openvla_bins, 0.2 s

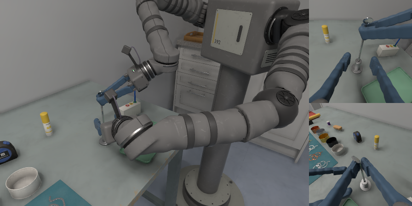R -174 -13 644, -85 52 3, -27 -50 82, 4. L -149 59 625, -47 -5 88, 87 -22 45, 50. Camera 491, 3 -87 -49

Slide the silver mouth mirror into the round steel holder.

127 131 129 128 128 128 0 128 128 128 128 128 128 104
